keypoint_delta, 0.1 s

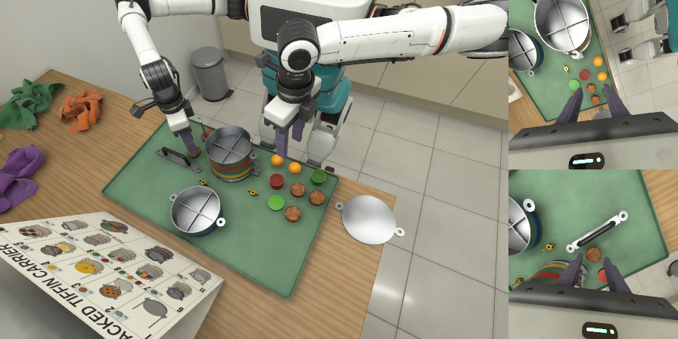R -248 621 478, 0 100 0, -39 0 92, 52. L 50 500 370, 0 100 1, 63 0 77, 51. Base. Camera 679, -6 85 52, 100 7 0

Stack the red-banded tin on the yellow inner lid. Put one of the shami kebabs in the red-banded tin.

R500500500 L540524463505500496499500501 B500500500
